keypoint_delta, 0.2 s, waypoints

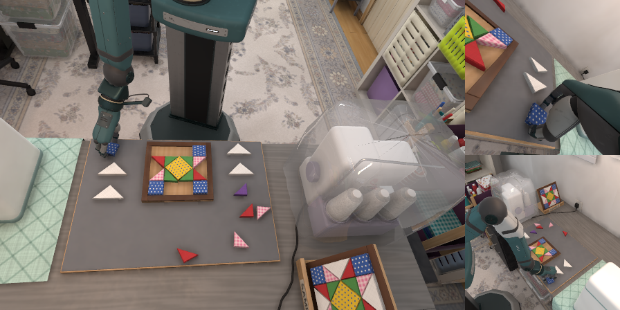R -268 755 486, -11 99 3, -29 0 -96, 24, tips 15 19 124, 14 72 126, 7 44 69. Base. Camera 782, 12 83 54, 99 -14 0

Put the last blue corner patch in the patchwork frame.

R494499501508501485513501513t501506499i501494499m500500501 B500500500
